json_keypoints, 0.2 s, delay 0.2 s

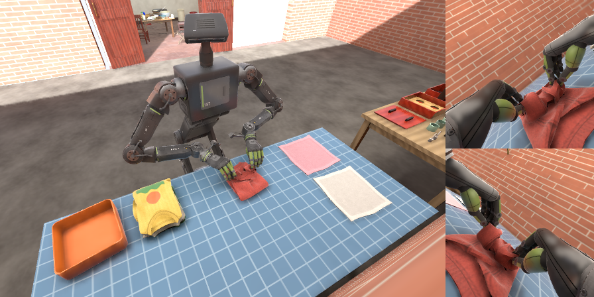R 375 -66 835, 64 27 -72, 66 29 69, 0, tips 16 38 126, 23 54 127, 4 53 127, -13 47 122, -27 49 109. L 377 53 841, 63 -29 -72, -66 30 -69, 0, tips 18 -49 123, 21 -64 126, 4 -49 125, -13 -49 122, -28 -51 110. Base. Camera 902 -438 1607, -63 38 -68, 51 86 0
{"right": {"points": [298.9, -99.3, 921.5, 368.6, -69.2, 828.0, 381.8, -63.4, 841.9], "thumb": [16.3, 38.4, 125.5], "index": [23.5, 53.8, 126.7], "middle": [4.3, 53.2, 126.8], "ring": [-13.0, 46.7, 122.0], "little": [-27.1, 48.7, 109.4]}, "left": {"points": [302.0, 87.8, 927.5, 370.6, 56.4, 833.7, 383.8, 50.4, 847.4], "thumb": [18.0, -48.6, 123.1], "index": [21.0, -63.6, 126.4], "middle": [3.7, -48.8, 125.2], "ring": [-12.9, -49.3, 122.0], "little": [-27.7, -51.3, 109.5]}, "base": [0.0, 0.0, 0.000]}

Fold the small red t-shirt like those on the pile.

{"right": {"points": [298.5, -99.6, 924.3, 368.3, -69.6, 830.8, 381.5, -63.7, 844.7], "thumb": [16.0, 38.6, 123.5], "index": [20.7, 59.2, 125.8], "middle": [4.3, 63.1, 126.8], "ring": [-14.0, 65.8, 123.9], "little": [-29.3, 62.9, 110.3]}, "left": {"points": [300.4, 87.0, 929.3, 369.2, 56.2, 835.4, 382.5, 50.3, 849.2], "thumb": [16.0, -38.6, 123.1], "index": [21.0, -62.6, 124.4], "middle": [3.7, -62.8, 126.2], "ring": [-12.9, -64.3, 122.0], "little": [-28.7, -65.3, 110.5]}}
